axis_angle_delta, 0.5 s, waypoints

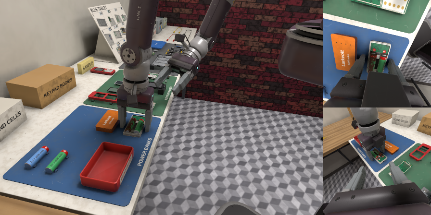R 428 174 101, 0 84 -55, 100 0 0, 68. L 426 310 13, 1 0 -100, -84 -54 -1, 68. Base. Camera 16 665 395, 57 -65 -51, -73 -68 6

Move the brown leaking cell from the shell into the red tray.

right position: 0.0 0.0 0.1
left position: 0.2 0.4 3.2; rotation: -0.02 0.02 1.00 28.7; gripper: 7.6
base: 0.0 0.0 0.0
